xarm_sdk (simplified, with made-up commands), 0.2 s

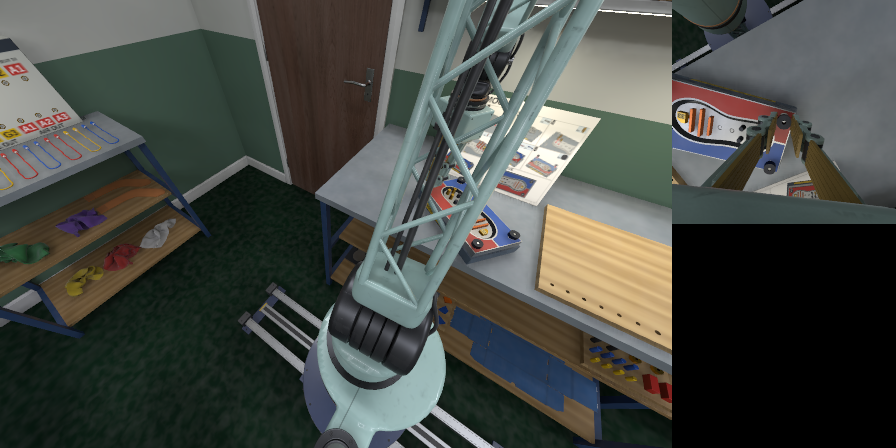R 86 -544 104, 0 0 -100, 83 -55 0, 27. Base. Camera 23 147 595, 36 -52 -77, -83 -56 0
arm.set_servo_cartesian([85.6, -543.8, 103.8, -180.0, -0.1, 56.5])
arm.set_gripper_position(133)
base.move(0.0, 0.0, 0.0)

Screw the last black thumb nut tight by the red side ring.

arm.set_servo_cartesian([85.6, -543.8, 99.8, -180.0, -0.1, 56.5])
arm.set_gripper_position(0)
